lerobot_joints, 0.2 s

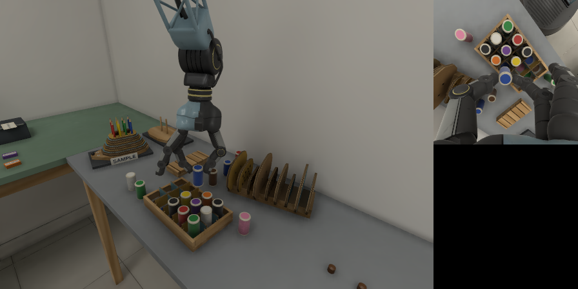R joints 8 42 12 103 -17 45 -113, 684 -7 143, -15 -7 -99, -60 80 4, 24, tips 0 -26 176, 30 95 176, 0 22 178, -30 94 176. Torso joints 584. Base. Camera 291 -358 477, 72 53 -45, 60 -80 2
{"j1.pos": 8.2, "j2.pos": 42.3, "j3.pos": 12.3, "j4.pos": 103.1, "j5.pos": -16.7, "j6.pos": 45.1, "j7.pos": -112.8, "grip.pos": 16, "thumb_x.pos": 0.0, "thumb_y.pos": -25.9, "thumb_z.pos": 175.6, "index_x.pos": 30.3, "index_y.pos": 95.0, "index_z.pos": 176.1, "middle_x.pos": 0.0, "middle_y.pos": 21.6, "middle_z.pos": 177.7, "ring_x.pos": -30.3, "ring_y.pos": 94.1, "ring_z.pos": 175.8, "t1.pos": 583.6, "forward.pos": 0.0, "left.pos": 0.0, "turn_left.pos": 0.0}

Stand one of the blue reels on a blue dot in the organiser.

{"j1.pos": 7.9, "j2.pos": 42.7, "j3.pos": 12.1, "j4.pos": 103.4, "j5.pos": -16.9, "j6.pos": 44.5, "j7.pos": -112.4, "grip.pos": 6, "thumb_x.pos": 0.0, "thumb_y.pos": -18.4, "thumb_z.pos": 172.8, "index_x.pos": 30.3, "index_y.pos": 94.5, "index_z.pos": 176.3, "middle_x.pos": 0.0, "middle_y.pos": 9.8, "middle_z.pos": 173.8, "ring_x.pos": -30.3, "ring_y.pos": 94.1, "ring_z.pos": 175.8, "t1.pos": 583.6, "forward.pos": 0.1, "left.pos": 0.0, "turn_left.pos": 0.0}
